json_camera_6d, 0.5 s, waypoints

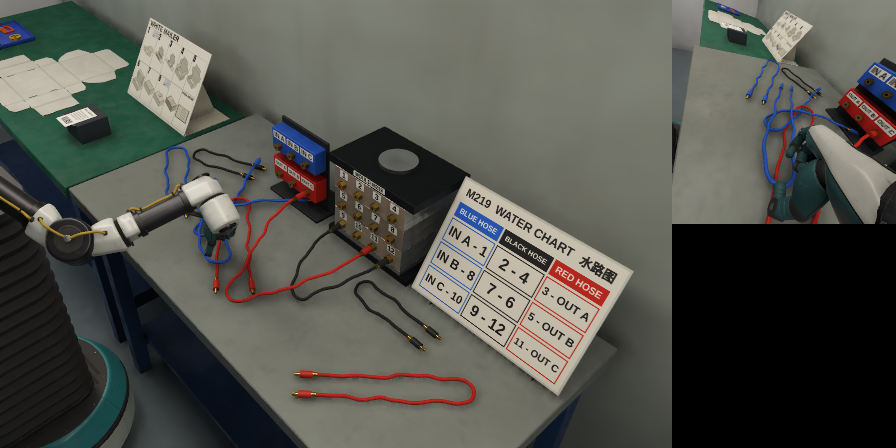R -320 55 1645, -25 74 62, 3 -64 77, 22, tips 17 21 106, 17 72 107, 6 44 75, -10 40 66, -21 39 60. Base. Camera 2010, 1 -77 -64
{"arm": {"position": [-0.320, 0.055, 1.645], "rotation": [-0.967, -0.211, -0.142, 0.025, -0.635, 0.772], "gripper": 0.022, "thumb": [0.017, 0.021, 0.106], "index": [0.017, 0.072, 0.107], "middle": [0.006, 0.044, 0.075], "ring": [-0.010, 0.040, 0.066], "little": [-0.021, 0.039, 0.060]}, "base": [0.000, 0.000, 0.000]}

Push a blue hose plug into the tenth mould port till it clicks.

{"arm": {"position": [-0.328, -0.010, 1.703], "rotation": [-0.927, -0.376, 0.005, 0.253, -0.614, 0.748], "gripper": 0.012, "thumb": [0.017, 0.025, 0.106], "index": [0.017, 0.065, 0.107], "middle": [0.006, 0.044, 0.075], "ring": [-0.010, 0.040, 0.066], "little": [-0.021, 0.038, 0.059]}, "base": [0.000, 0.000, 0.000]}
